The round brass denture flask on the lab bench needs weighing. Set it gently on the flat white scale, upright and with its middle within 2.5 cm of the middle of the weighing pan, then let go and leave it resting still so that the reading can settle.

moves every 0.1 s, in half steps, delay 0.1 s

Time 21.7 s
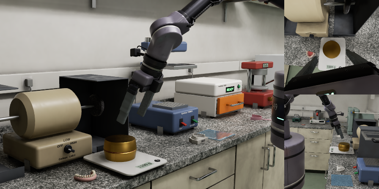C509 R489554502464591519547500588110e576449515

hold
hold
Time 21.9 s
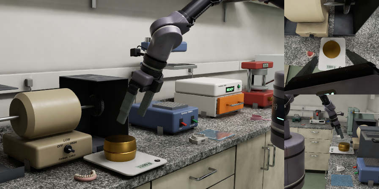C509 R489554502464591519547500588110e576449515

hold
hold
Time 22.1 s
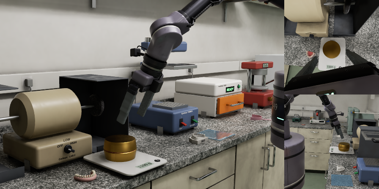C509 R489554502464591519547500588110e576449515

done
